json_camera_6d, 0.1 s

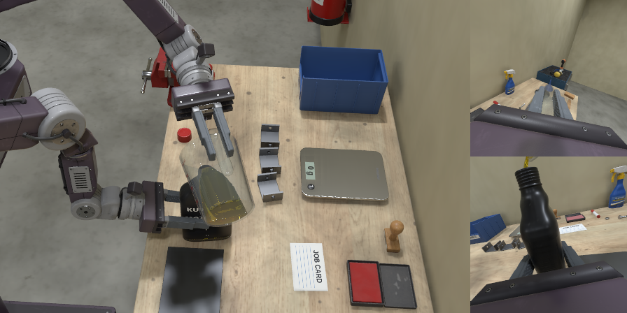R -73 127 1336, 95 12 30, 12 73 -68, 57. L -27 -11 1056, 29 82 -49, -95 20 -23, 22. Camera 1145, 3 -68 -73
{"right": {"position": [-0.073, 0.127, 1.336], "rotation": [0.300, -0.675, -0.674, 0.116, 0.727, -0.677], "gripper": 0.057}, "left": {"position": [-0.027, -0.011, 1.056], "rotation": [0.088, -0.538, -0.838, -0.953, 0.200, -0.228], "gripper": 0.022}}

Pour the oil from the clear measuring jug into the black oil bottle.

{"right": {"position": [-0.073, 0.127, 1.335], "rotation": [0.301, -0.675, -0.674, 0.116, 0.728, -0.676], "gripper": 0.047}, "left": {"position": [-0.028, -0.014, 1.056], "rotation": [0.085, -0.549, -0.831, -0.953, 0.199, -0.229], "gripper": 0.001}}
